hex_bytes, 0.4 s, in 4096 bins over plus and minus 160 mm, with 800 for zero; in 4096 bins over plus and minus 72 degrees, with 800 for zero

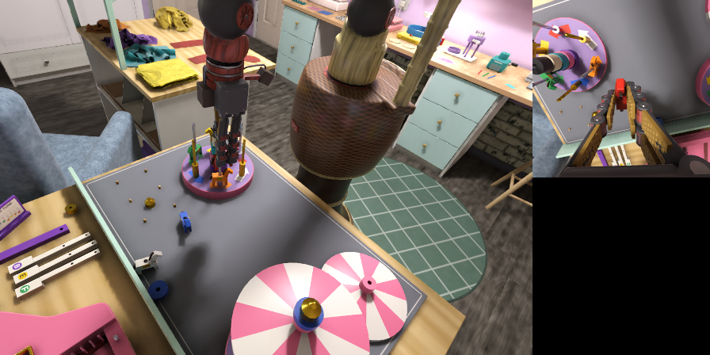R -46 401 473, 0 100 -1, 50 -1 -87, 17. Camera 618, 8 70 71, 99 -12 0

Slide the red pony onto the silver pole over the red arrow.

B685707F58037FD395EA9
